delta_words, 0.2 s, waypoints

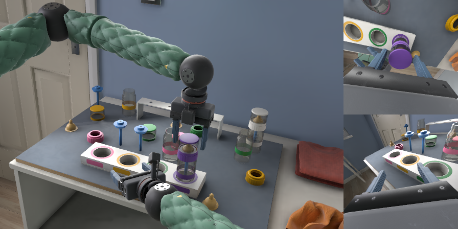R -83 601 808, -47 22 85, 88 0 48, 86. L 82 507 833, 0 100 0, 93 0 -36, 72. Base. Camera 675, 3 45 89, 100 -6 0

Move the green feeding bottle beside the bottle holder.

R right 0 L right 2 up 31 away 1 tipaway 0 B500500500
